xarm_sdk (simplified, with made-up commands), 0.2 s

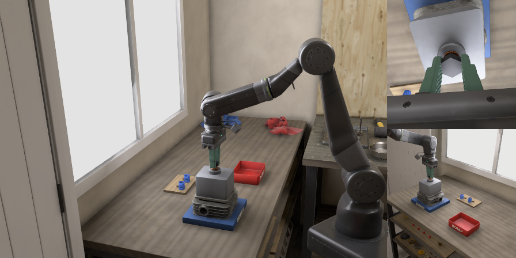R 453 303 206, 0 -1 -100, -50 86 -1, 25. Base. Camera -633 1105 785, 79 -52 -31, -56 -83 -4
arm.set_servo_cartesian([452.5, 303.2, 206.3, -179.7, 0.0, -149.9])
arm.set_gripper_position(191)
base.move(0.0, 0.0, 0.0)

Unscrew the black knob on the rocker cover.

arm.set_servo_cartesian([452.6, 303.3, 205.8, -179.6, 0.1, -149.9])
arm.set_gripper_position(461)
base.move(0.0, 0.1, 0.0)
